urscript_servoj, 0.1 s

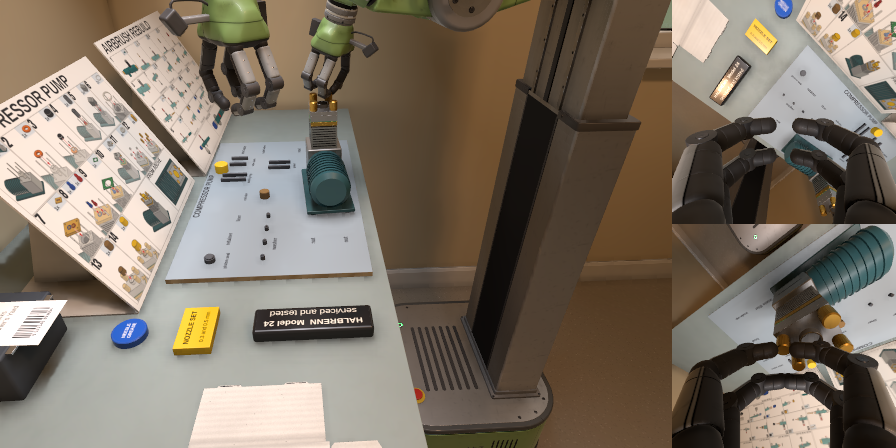R joints -32 -43 63 91 119 129 101, 375 -83 999, 24 -13 -96, 48 88 0, 10, tips 19 -13 131, 18 13 130, -18 5 129, -18 -5 129. L joints 6 -15 76 55 112 157 -124, 490 239 1073, 0 0 -100, 65 -76 0, 15, tips 19 15 131, 18 -16 131, -18 -15 130, -18 15 130. Torso joints 847. Base. Camera 390 846 1278, -4 -83 -55, -100 5 0
servoj([-0.5622, -0.7450, 1.1014, 1.5825, 2.0832, 2.2497, 1.7553]) # right
rq_move(235) # right
set_thumb([0.019, -0.013, 0.131]) # right
set_index([0.018, 0.013, 0.130]) # right
set_middle([-0.018, 0.005, 0.129]) # right
set_ring([-0.018, -0.005, 0.129]) # right
servoj([0.0986, -0.2604, 1.3320, 0.9590, 1.9484, 2.7484, -2.1565]) # left
rq_move(225) # left
set_thumb([0.019, 0.015, 0.131]) # left
set_index([0.018, -0.016, 0.131]) # left
set_middle([-0.018, -0.015, 0.130]) # left
set_ring([-0.018, 0.015, 0.130]) # left
set_torso([0.847])
set_base([0.000, 0.000, 0.0000])

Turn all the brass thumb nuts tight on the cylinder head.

servoj([-0.5615, -0.7253, 1.0966, 1.5637, 2.0467, 2.2848, 1.8233]) # right
rq_move(255) # right
set_thumb([0.019, 0.005, 0.117]) # right
set_index([0.018, -0.014, 0.109]) # right
set_middle([-0.018, -0.019, 0.108]) # right
set_ring([-0.018, 0.020, 0.109]) # right
servoj([0.0970, -0.2584, 1.3324, 0.9562, 1.9473, 2.7492, -2.1561]) # left
set_base([0.000, 0.000, -0.0002])
